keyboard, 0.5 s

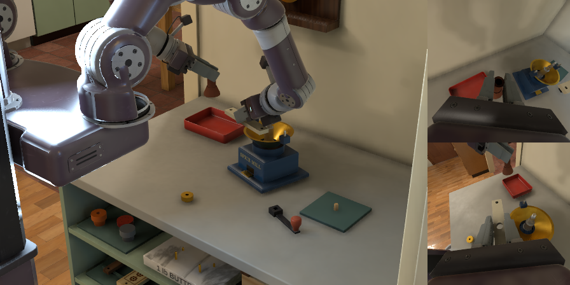R 63 705 1516, -44 57 69, 84 0 54, 26. L -14 690 1747, 83 54 11, 13 0 -99, 22. Base. Camera 896, -1 46 89, 100 2 0

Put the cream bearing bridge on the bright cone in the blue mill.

R> d52 r18 w50 q1 x25 L> x21
